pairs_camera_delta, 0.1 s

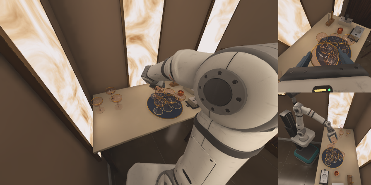R 127 -57 685, 34 15 93, 88 30 -37, 89. Base. Head 3 40. Camera 662, 0 -77 -64

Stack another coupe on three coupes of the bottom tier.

position x=+53 y=-19 z=+5 rotation rx=-0.1 ry=+4.8 rz=+3.6 grip=-5 | base forward=+0 left=+0 turn_left=+0.0
